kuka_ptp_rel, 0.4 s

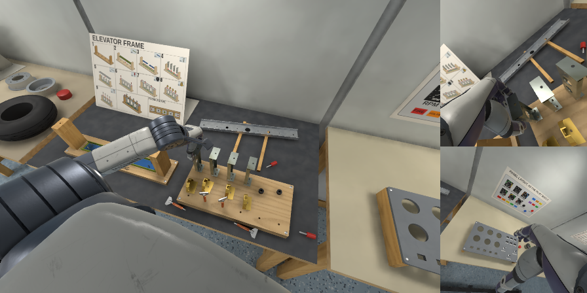R joints 117 89 -67 107 -86 103 -161, 392 -470 556, 0 0 -100, 100 0 0, 96, tips 15 -12 123, 21 106 124, 4 106 125, -13 107 122, -28 104 102. L joints -16 52 0 133 23 -77 50, 409 346 146, 0 0 -100, -96 -27 0, 36, tips 15 -12 125, 15 -82 126, 6 -43 74, -10 -40 66, -22 -39 60. Torso joints 855. Base. Camera 112 42 699, 51 34 -79, 56 -83 0

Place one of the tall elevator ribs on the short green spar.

L: GRIP(26.5)
L: SET_thumb({thumb_x 0.0, thumb_y -2.9, thumb_z 0.0})
L: SET_index({index_x 0.0, index_y 5.8, index_z 0.0})
